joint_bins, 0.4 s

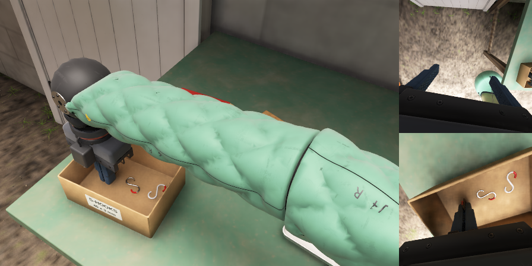R joints 104 8 -100 105 -78 79 -94, 606 213 19, 0 0 -100, 15 -99 0, 2. L joints 150 73 -130 99 108 -106 23, 649 606 273, 0 0 -100, 0 -100 0, 110. Torso joints 444. Camera 419 -161 545, 53 44 -72, 66 -75 3

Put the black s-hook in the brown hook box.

128 128 128 128 128 128 128 43 128 128 128 128 128 128 128 255 128
